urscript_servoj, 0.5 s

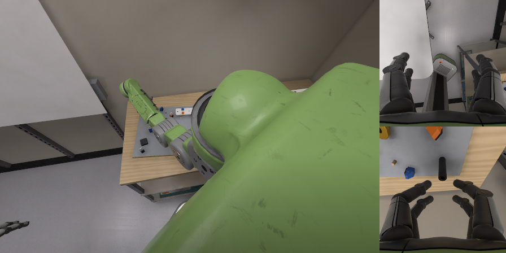R joints 16 35 11 55 136 94 98, 685 -441 105, 29 -37 -88, 79 62 0, 42, tips 18 -29 147, 18 29 147, -18 29 146, -18 -29 146. L joints 16 -3 73 48 107 163 -148, 515 322 201, 0 0 -100, 52 -85 0, 126, tips 18 74 147, 18 -74 147, -18 -74 147, -18 74 147. Torso joints 806. Base. Head -56 55. Camera 75 -60 782, 32 -48 -82, -83 -56 0
servoj([0.2776, 0.6175, 0.1914, 0.9574, 2.3685, 1.6328, 1.7113]) # right
rq_move(171) # right
set_thumb([0.018, -0.029, 0.147]) # right
set_index([0.018, 0.029, 0.147]) # right
set_middle([-0.018, 0.029, 0.146]) # right
set_ring([-0.018, -0.029, 0.146]) # right
servoj([0.2836, -0.0477, 1.2765, 0.8337, 1.8637, 2.8458, -2.5883]) # left
rq_move(0) # left
set_thumb([0.018, 0.074, 0.147]) # left
set_index([0.018, -0.074, 0.147]) # left
set_middle([-0.018, -0.074, 0.147]) # left
set_ring([-0.018, 0.074, 0.147]) # left
set_torso([0.806])
set_base([0.000, 0.000, 0.0000])
set_head([-0.9783, 0.9606])

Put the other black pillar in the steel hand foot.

servoj([0.2778, 0.6211, 0.1568, 0.9336, 2.3969, 1.5625, 1.7467]) # right
rq_move(233) # right
set_thumb([0.018, -0.015, 0.147]) # right
set_index([0.018, 0.014, 0.147]) # right
set_middle([-0.018, 0.015, 0.147]) # right
set_ring([-0.018, -0.015, 0.146]) # right
set_base([0.000, 0.000, -0.0001])
